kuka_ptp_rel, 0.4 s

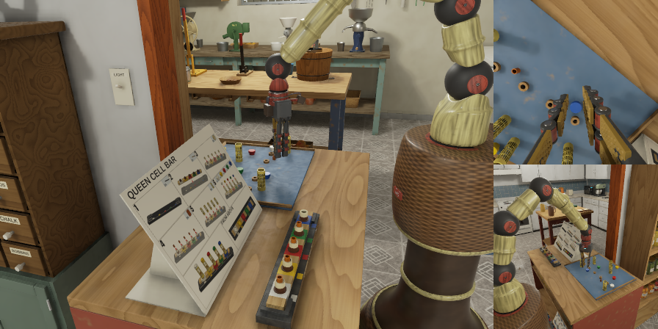R joints 9 19 29 91 1 42 -28, 596 -84 106, -1 1 -100, -32 95 1, 24. Torso joints 263. Base. Camera 750 1093 595, -3 -91 -42, -100 5 -4

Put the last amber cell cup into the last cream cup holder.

PTP_REL {A1 8.75, A2 3.43, A3 -0.55, A4 -3.54, A5 0.35, A6 0.56, A7 -15.66}
